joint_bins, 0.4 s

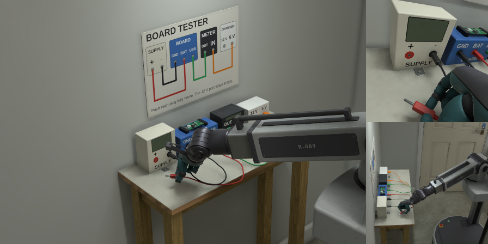R joints -21 75 47 -31 -48 90, 656 180 29, 22 31 -93, 71 -70 -6, 0, tips 17 37 104, 19 57 104, 7 32 70, -8 29 65, -17 31 57. Torso joints 699. Base. Camera -550 1185 1041, 67 -58 -46, -67 -74 -4

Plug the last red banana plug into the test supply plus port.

121 133 153 111 88 189 0 128 128 128 128 128 128 128 128 128 128 128 128 128 128 128 128 128 128 128
